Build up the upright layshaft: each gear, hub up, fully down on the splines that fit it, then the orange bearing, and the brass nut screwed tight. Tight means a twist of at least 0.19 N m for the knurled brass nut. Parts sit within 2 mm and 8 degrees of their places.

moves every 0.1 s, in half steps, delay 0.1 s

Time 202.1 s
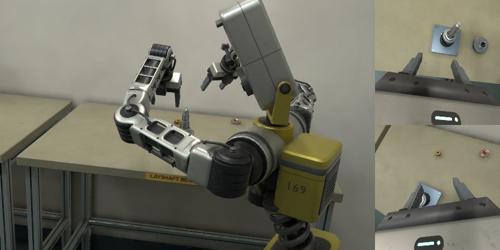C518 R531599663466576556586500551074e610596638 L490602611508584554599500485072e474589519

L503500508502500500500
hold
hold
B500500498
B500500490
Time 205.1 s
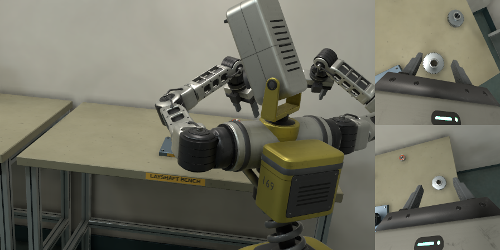C518 R623599659504576565600501494074e674596593 L565617642539583540572500430072e496598573

L500590500
L502580500500502500500
L502562500
L500542500
L500522500
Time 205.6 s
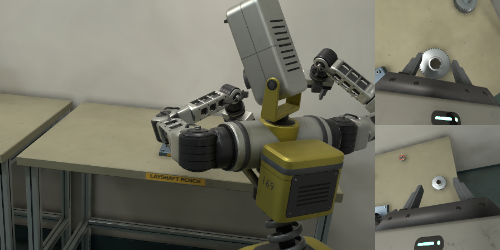C518 R623599659504576565600501494074e674596593 L565640642539583539571500430072e494610571

hold
hold
hold
L500518498500504500500
L502536496500508500500
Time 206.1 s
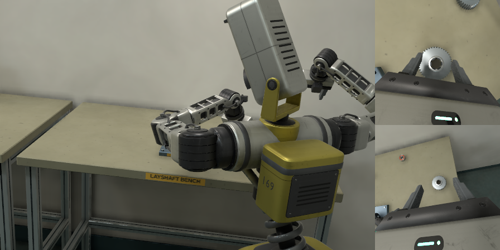C518 R623599659504576565600501494074e674596593 L565643642539583539571500429072e493612571

L500538498
L500528498500502500500
L502516498
L502504498500500500460
L500500500500500500460
